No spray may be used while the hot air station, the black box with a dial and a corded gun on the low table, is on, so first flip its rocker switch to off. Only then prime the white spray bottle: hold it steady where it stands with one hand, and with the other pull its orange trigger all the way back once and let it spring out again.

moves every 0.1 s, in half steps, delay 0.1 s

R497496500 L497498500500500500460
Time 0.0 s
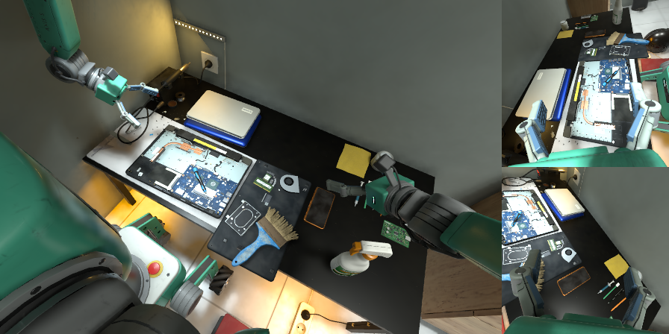C557 R566623331475557578592488538116e563529233 L430638391583555487482504402116e401525391

L496502507500494503460
R499496499 L494508521500486506460
L491514533499478507500
L489520544499470510460
L486522550499466513470
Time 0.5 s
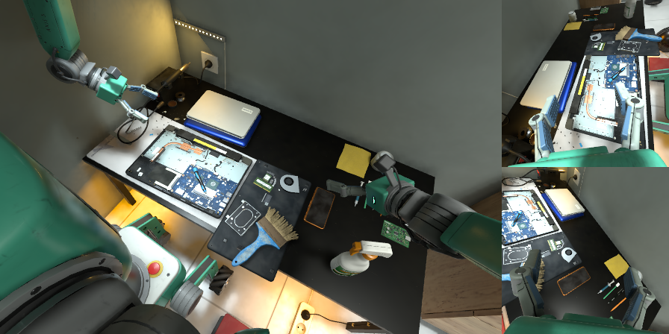C557 R566623331475557578592488538116e563529233 L429641397581559497494503400073e400526391

L485522551499464516500e510504495
L483522553499464516500e515506492
L482522551500466514500
L479524552500466514500
L475524550499464513500
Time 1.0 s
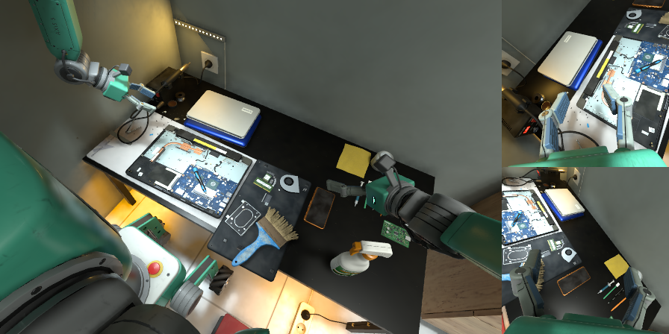C557 R566623331475557578592488538116e563529233 L425647411570569520525503403056e402527391

L469522550499464513500
L465520549500466514500
L458522548499466516500
L452522548499464516500
L452520545499466513500
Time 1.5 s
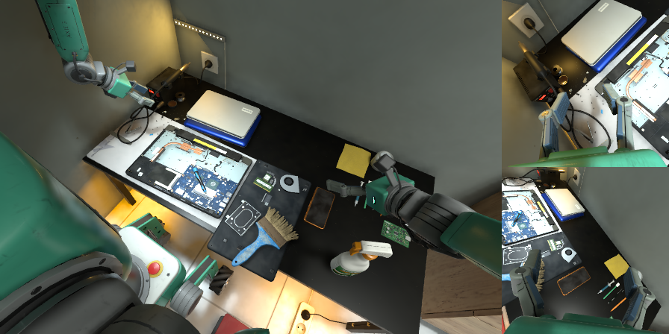C557 R566623331475557578592488538116e563529233 L416654424551577539554507416056e403530392

L456516538500472511500
L464512529500478508500
L472508521499484507500
L483504515500490506500
hold
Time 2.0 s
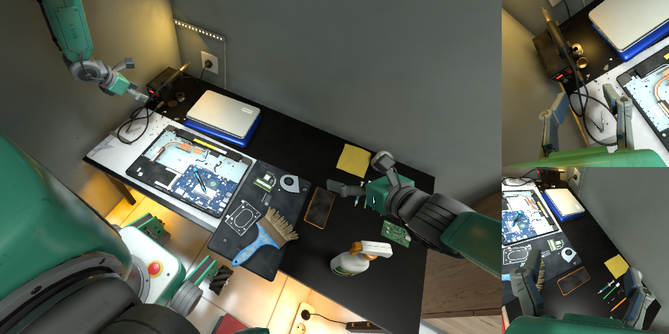C557 R566623331475557578592488538116e563529233 L406658433535581547570512429056e404533392

hold
L499496499
hold
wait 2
L497496500
hold
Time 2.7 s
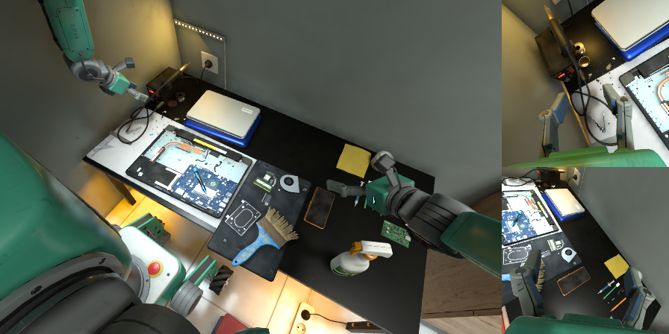C557 R566623331475557578592488538116e563529233 L406658433533581548570513430056e405533392

hold
hold
L503506511
L509516522
L512524531
L514532535500500497500
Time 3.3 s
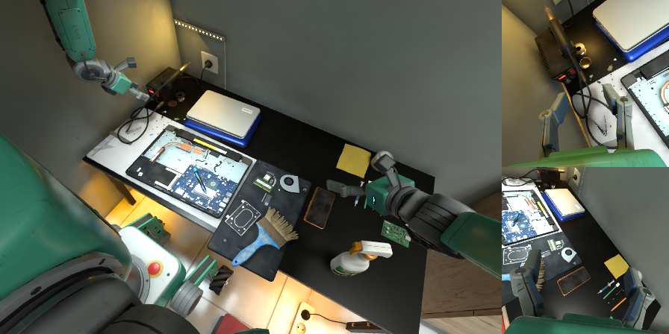C557 R566623331475557578592488538116e563529233 L407660436534581548570513430056e404535393

L517550538
L518568533
L513564524
L510550515
L509538508
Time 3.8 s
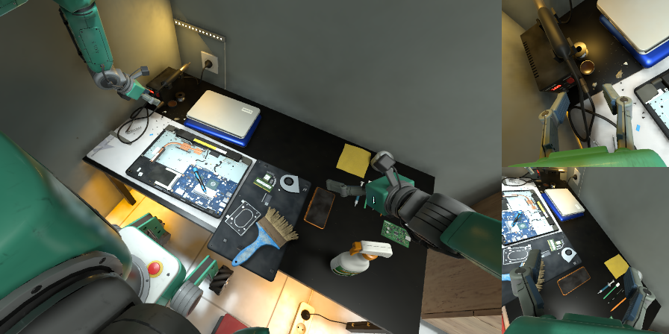C557 R566623331475557578592488538116e563529233 L412675445534581548570511430056e403549397

L509534505
L509526505
L509518505
L507508507
L507502510
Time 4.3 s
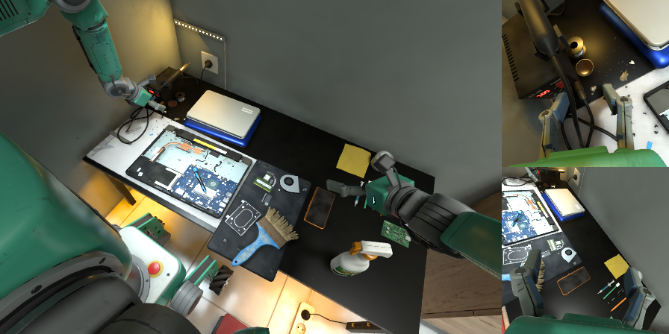C557 R566623331475557578592488538116e563529232 L414683447534581548570512430056e404558398

L506498511
L505496510
L505496510
L503494508
hold
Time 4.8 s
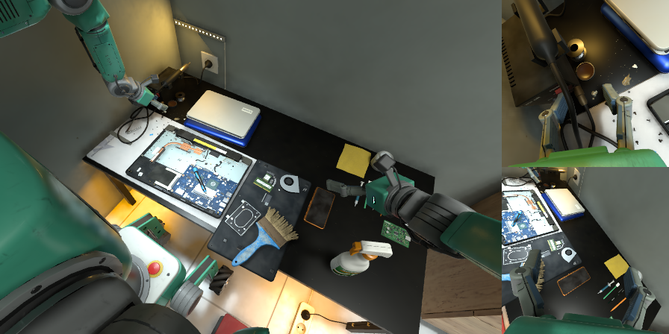C557 R566623331475557578592488538116e563529233 L416684449534581548571511430056e404559398

hold
L494490497
L487482488
L480464481
L477446475
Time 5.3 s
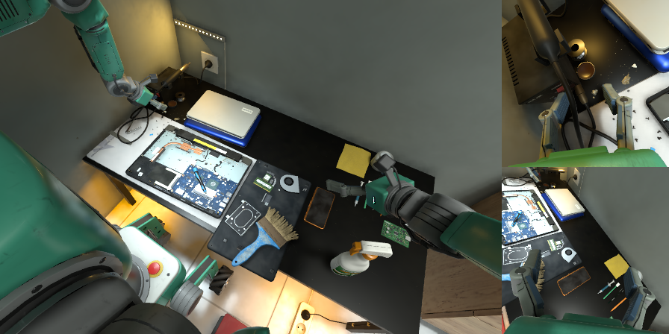C557 R566623331475557578592488538116e563529232 L415683448534581548571512430056e404558398

L478422474
L478404471
L481398465
L485400455
L504410443501508496500
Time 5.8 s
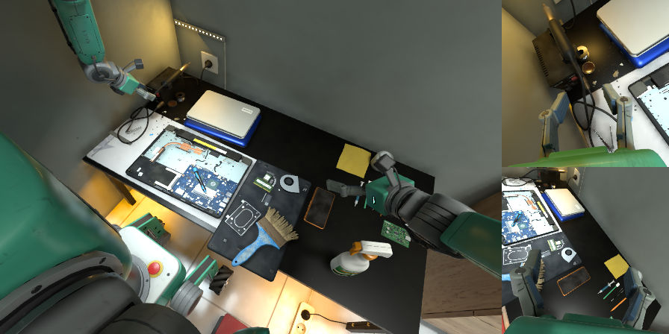C557 R566623331475557578592488538116e563529232 L409662440534580548571512430056e403537394

L526422434501516490500
L555442430501524484500
L571458430501530482500
L579468431502534480500
L580468430504534479500e516492483
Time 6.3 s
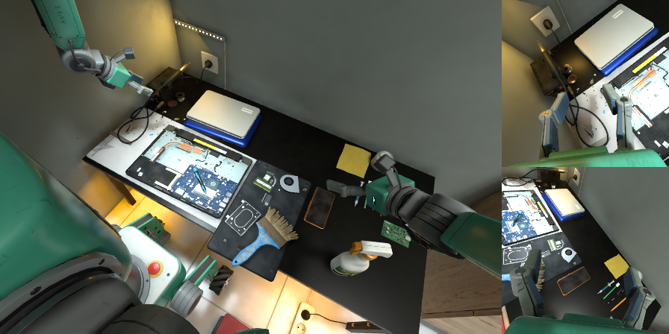C557 R566623331475557578592488538116e563529233 L419644423549576543559507420056e404520386

L580468430504534479500
L580468430502534480500
L579468428502534480500
L576468431504532479500
L568472440502528480500
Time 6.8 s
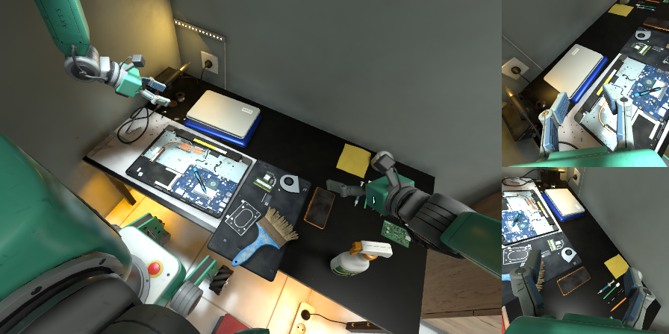C557 R566623331475557578592488538116e563529233 L440636405572564526533501406056e408517381

L556476449501524484500e514500488
L543480461501520487500e514502491
L530486471501514490500e510504495
L514492485500508494500
hold
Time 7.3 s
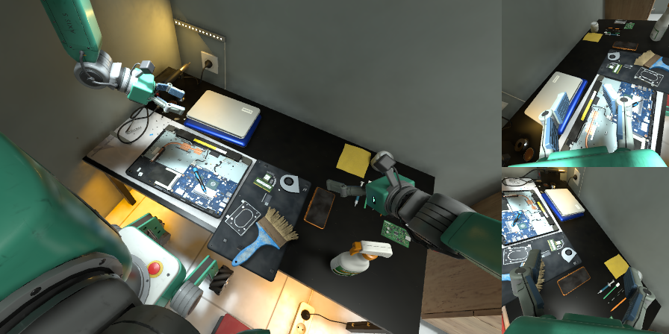C557 R566623331475557578592488538116e563529233 L455630392584553512514500401056e411517378

hold
hold
L499498499 B500500499
B504497490
B511491474
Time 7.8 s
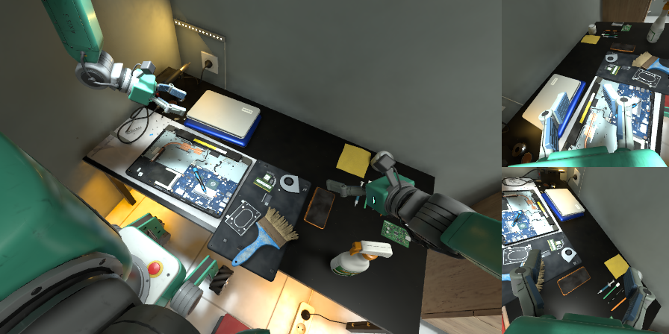C557 R566623331475557578592488538116e563529232 L455630392584553510512500401056e411517379

B517485457
B521481444
B524479438
B524480439
B520483447
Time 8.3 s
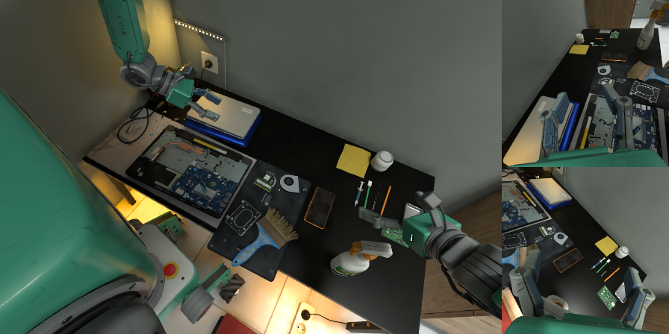C557 R584623308488557581597488522116e566529212 L485630386585553496496500400056e439517380

B514488461
B508494480
hold
hold
hold
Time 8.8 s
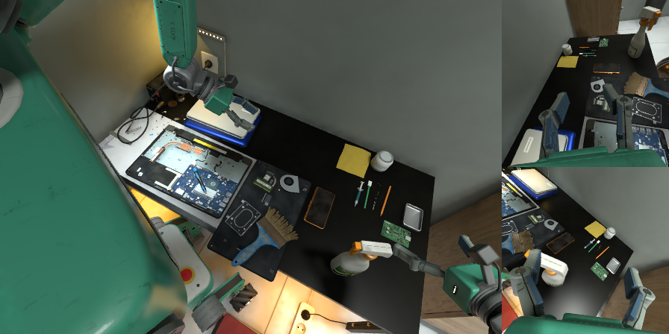C557 R596623290498557582599489511116e565529197 L506630379584553487484500401056e460517380

hold
hold
hold
hold
hold
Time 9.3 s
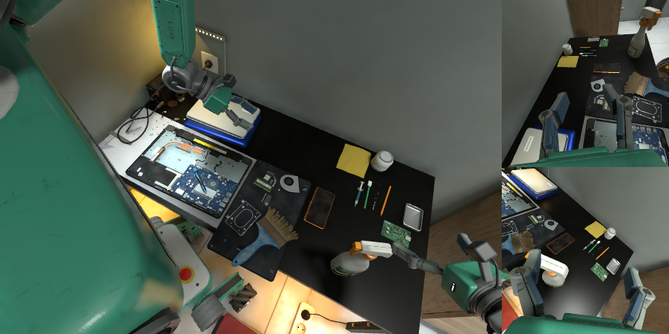C557 R595623291498557582599488511116e565529197 L506630380584553487484500401056e459517380

hold
E504500
E519500
E539500
E550500
E541500
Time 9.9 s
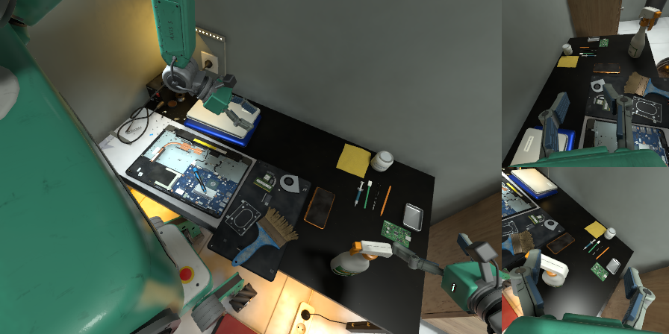C557 R595623291498557582599488511116e565529197 L506630380584553487485500401056e459517380

hold
hold
hold
hold
hold
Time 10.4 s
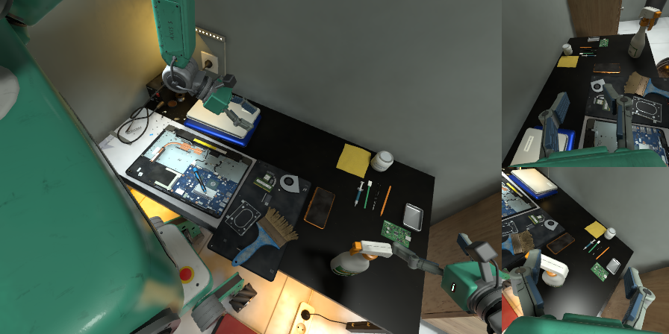C557 R595623291498557582599488511116e565529197 L506630380584553487485500401056e459517380

hold
R492510491502500501500 L510504475500504497460
R486524479503500503500 L524512448498506496460e514520499
R481538469505500504500 L538520425498508496460e518530500
R479546465505500504500 L543522412498512493500e520540504
R476550463506502505500 L548524403498514493500e522548502
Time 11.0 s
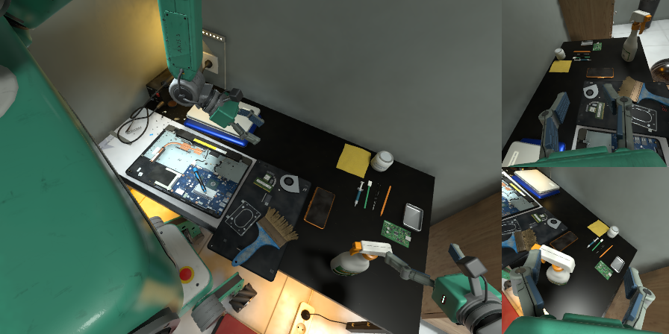C557 R593629286496555583599490511116e566534193 L512634368584550482480499402054e462521379

R477550461506502505500 L548524403498512493460e518552510
R476550463506500505500 L545524403498512493479e523556500
R478550464506500505500 L547524404496514492500e524562499
R479552465506500505500 L548526403496514492500e522566502
R478552467505500504500 L547524404498512493500e519572502
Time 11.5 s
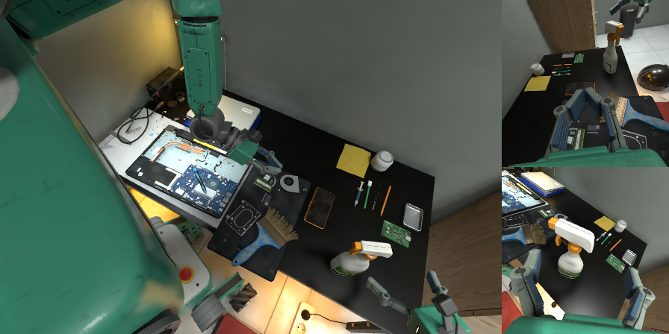C557 R587644276495550586599495509116e565548184 L526641342585544471468499405000e468534379

R480554471505500504500 L545524403498512493500e515578507
R483556473505502504500 L545524403496514492500e514586501
R486560479503502505500 L547526404496514492500e514590496
R490560487505500504500 L546526406498512493500
R495554496503500503500 L540520416498510493500e508580484
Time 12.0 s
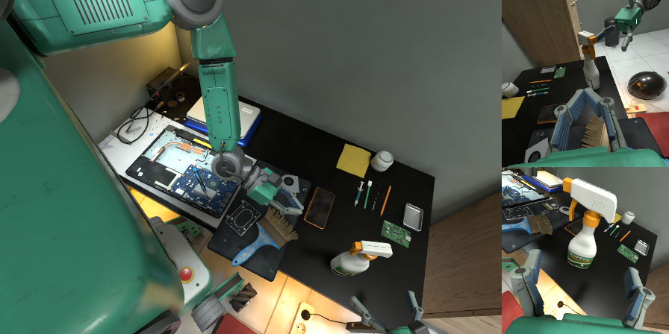C557 R583660269493546589600498509116e565560184 L539649315584538460458499409000e472555380

R497548497503500503500 L534518427499510494500e497582500
R497534500 L525512451499508494500e494570501
R497522500 L517506463498506496500e499542492
R497510500 L507502482
L499500494
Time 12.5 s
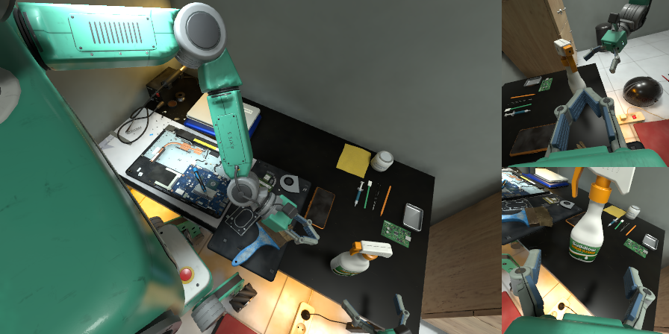C557 R583671269492544590600500509116e569569191 L547653300582534454452500412000e473573376

L497498500
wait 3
R498494499
R498490499
hold
hold
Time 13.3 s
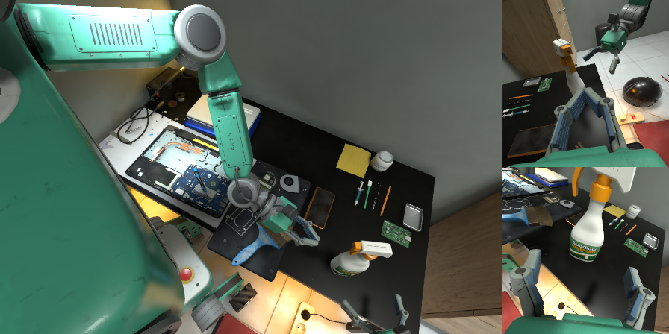C557 R583671269492544590600500509116e569569191 L547653300582534454451500413000e473573376

hold
R497504513
R496510527
R496516540
R495520547499502502500
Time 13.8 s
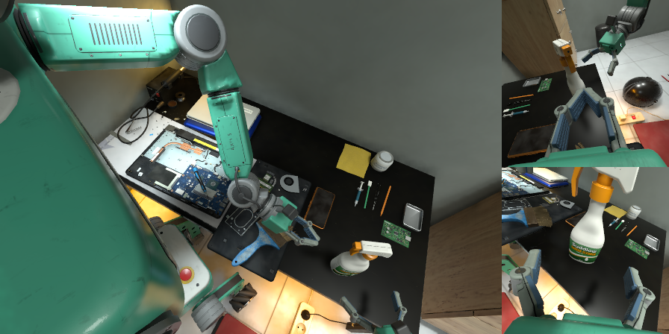C557 R583672272492544590600500509116e570570194 L547653300582534454452500413000e473573376

R495524560 L499496502501502498500
R494526567 L499494502
R495520560
R493512546
R495508535
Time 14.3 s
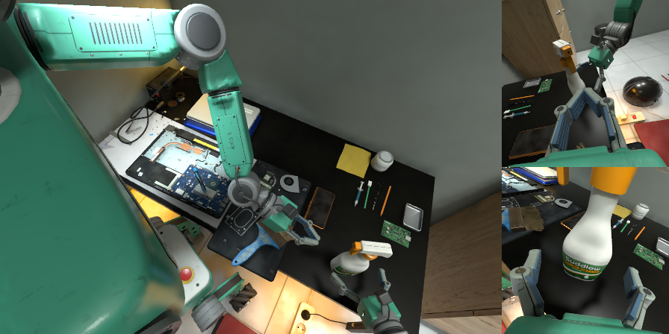C557 R582679287492544590600501508116e573577206 L547653300582534454451500413000e473573376

R496506527
R496502520
R497500513
R498498506
hold
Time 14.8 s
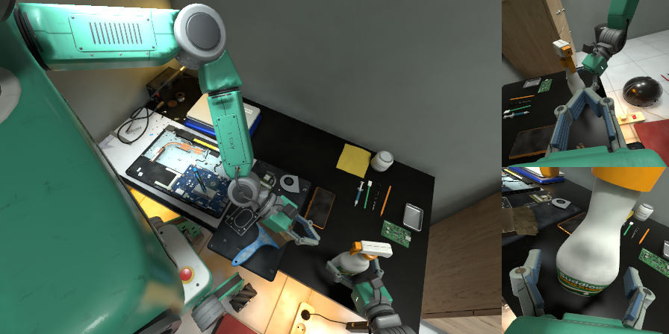C557 R581682294493544589600501508116e574580211 L547653300582534454451500413000e473573376

hold
R498496499500500500460 L508498496
R497496500500500500460 L518500491
R499496502500500500460 L529502487500498500500e503522484
R499496502500500500460 L534504487e498534490
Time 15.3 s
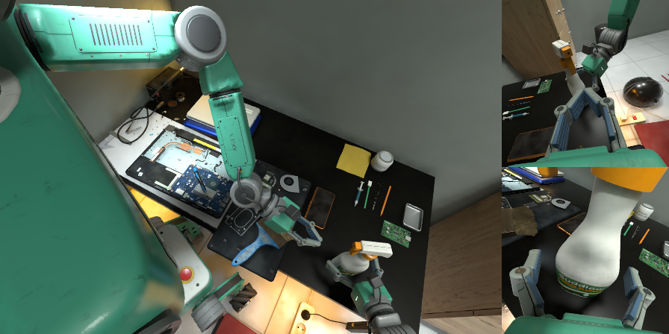C557 R581682294493544589600501508113e574580211 L549653299582534454451500413000e474574375

R500496500500500500460 L537506483e501532483
R498498499500500500490 L538506482e506524474
R498498499500500500490 L534500484500498500500e505520475
R498498499500500500490 L526502490e501522480
L519502492e497522487
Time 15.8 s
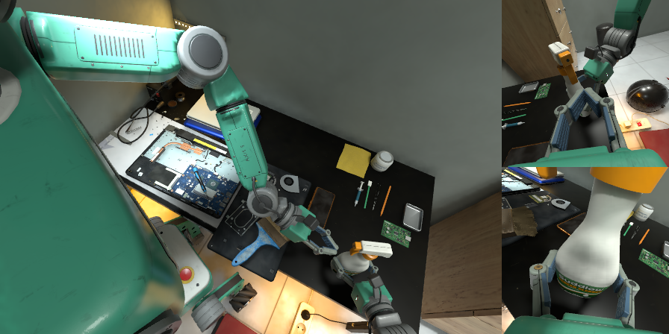C557 R581682294493544590600501508079e574580211 L559655295582534455452500412000e475581370

L513500493500500500500e496520492
L505498497e498514496
L500496500
hold
hold
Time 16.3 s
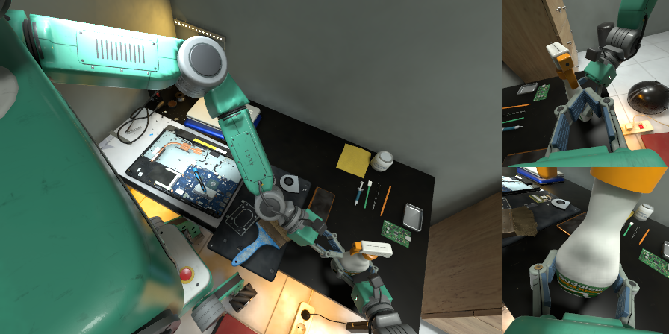C557 R581682294492544590600501508079e574580212 L562656294582534455452500412000e474584368

L503496500
L508496499
L510496498
L508496499
L508496499
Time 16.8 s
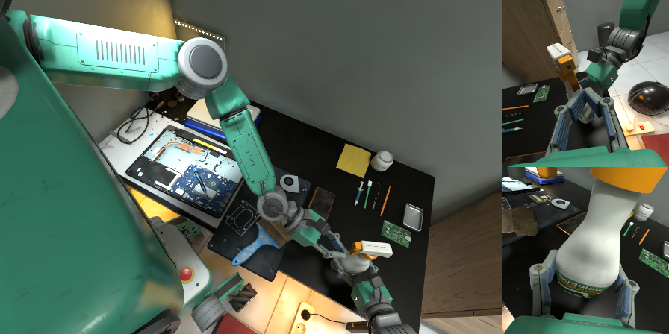C557 R581682294492544590600501508079e574580212 L564656293582534455452500412000e474585367

L513496500
L527496499
L539496496
L534496496
L518496500
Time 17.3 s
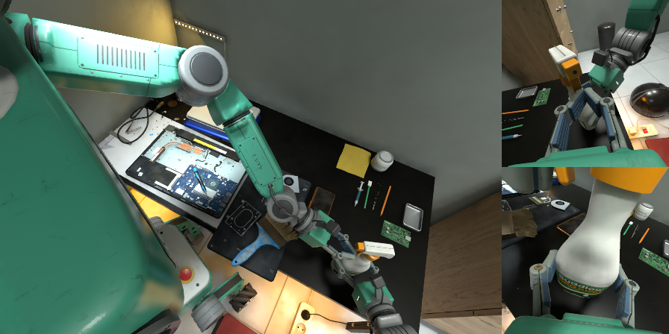C557 R582681294492543590600503508079e574580212 L570656293582535455452500412000e475587364

L512494502
hold
hold
L507494501
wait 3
L502494501
L497494503
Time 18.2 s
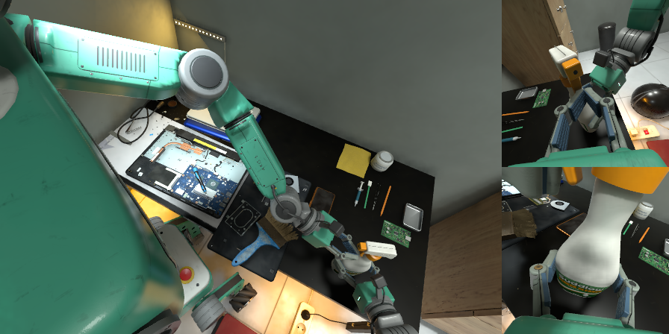C557 R582681294492544590600504507079e574580212 L572656293582535455452500412000e475588363

L493494502
R492498501 L487494503
L473494504
L461494507498500499500
L465494505
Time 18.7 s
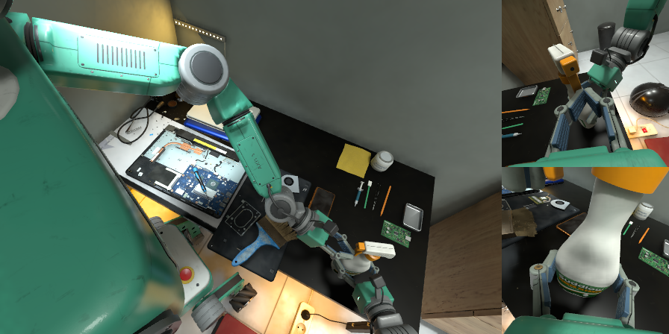C557 R582681294492544590600502508079e574580212 L567656293582534455452500412000e475586365

L476496501
L487496500
hold
hold
hold
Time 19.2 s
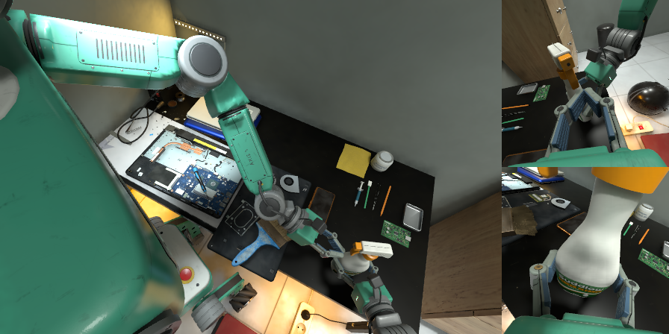C557 R581682294493544589600500508079e574580211 L562656294583534455452500412000e474584368

R497496500502500501537 L486492504500500500540
L475488508500500500540
L467482512501500498540
L457478514501500498540e493484528
L445474520500500500540
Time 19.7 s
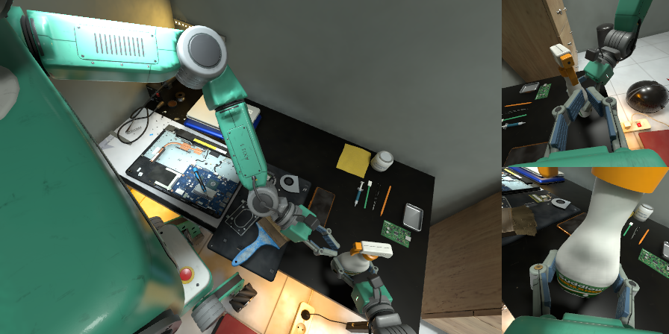C557 R581682294493544590600500508083e574580211 L557654296583534455452500412018e474581372

R498496499500500500500 L435470522500500500539
R500492487 L437472521
R503486471 L446474516
R502478453 L461480513
R504472438500498500500 L472486509
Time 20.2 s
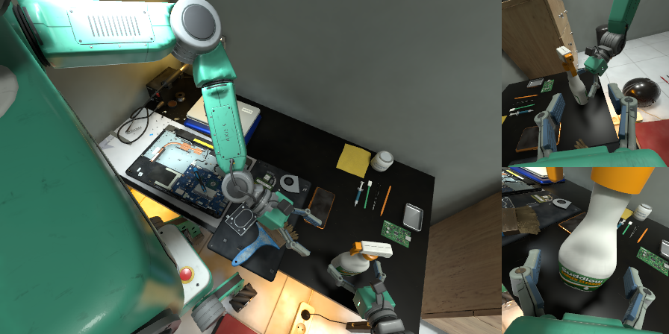C557 R581680290492544590600501508116e573579210 L542647301583534455452500412070e470573382

R505458430 L483490505
R506444425
R505440434
R504444447
R502456463 L499498502
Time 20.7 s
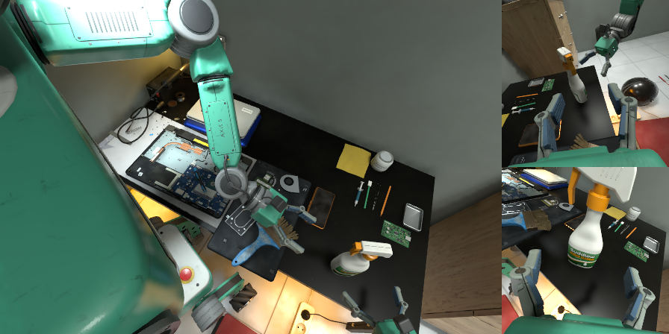C557 R583668272492544589600500509116e570568193 L539646301583534455452500412070e469571384

R501468473
R500482487
hold
R497496500
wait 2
R498496499501500498500
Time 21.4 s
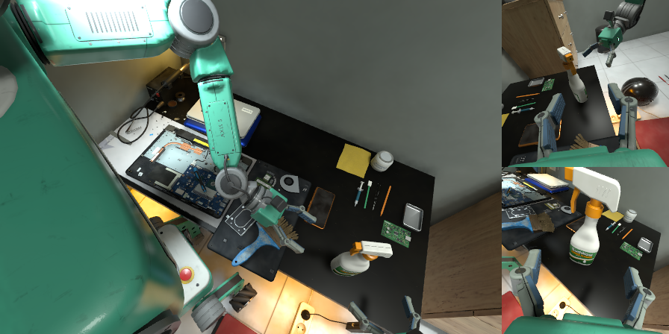C557 R583663267492544589600501509116e567563186 L539646302583534455452500412070e469571384

hold
hold
R499494502
hold
hold
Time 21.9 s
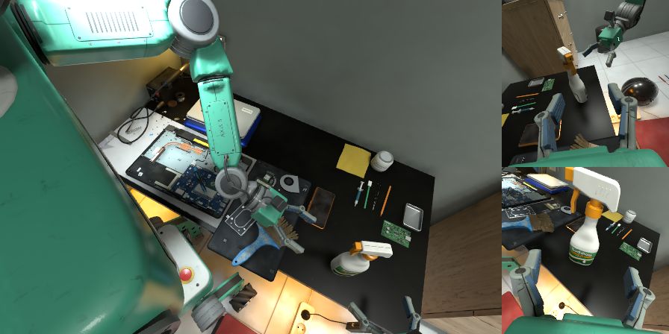C557 R583663267492543590600500509116e567563186 L539646302583534455452500412070e469571384

hold
hold
hold
hold
hold
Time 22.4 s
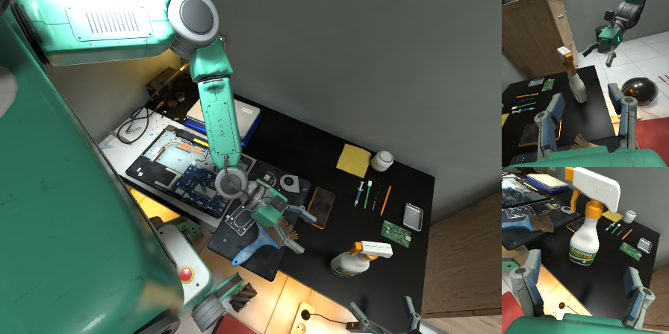C557 R583663267492543590600500509116e567563186 L539646302583534455452500412070e469571384

done
